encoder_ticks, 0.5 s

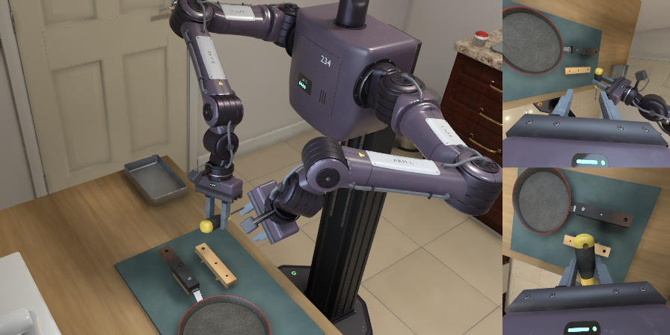R joints 104 6 -117 97 -49 2 -23, 448 84 150, 13 23 -96, 44 -89 -15, 33. L joints 85 76 -76 105 -76 30 -49, 462 260 293, 6 -59 -80, 7 -80 60, 50. Torso joints 828. Base. Camera 925 927 1042, -45 -67 -60, -86 51 7
3226,2114,714,3155,1485,2072,1784,33,3016,2912,1186,3241,1181,2394,1486,50,828,0,0,2048

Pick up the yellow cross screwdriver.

3239,2234,645,3208,1769,2087,1341,0,3004,2896,1185,3258,1207,2376,1519,50,829,0,0,2048
